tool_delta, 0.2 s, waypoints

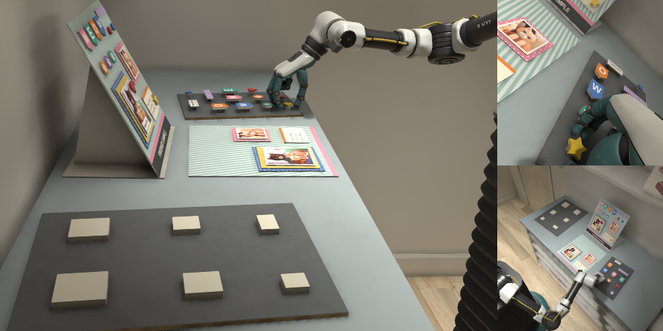R 123 479 1561, 0 100 0, -98 0 -20, 33, tips 15 24 124, 24 71 125, 6 72 125, -10 40 66, -22 39 59. Base. Camera 506, 1 39 92, 100 -4 0

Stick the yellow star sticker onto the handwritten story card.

R500500499500500500493t500505500i500494500m500495500r500500501l500500500 B500500500
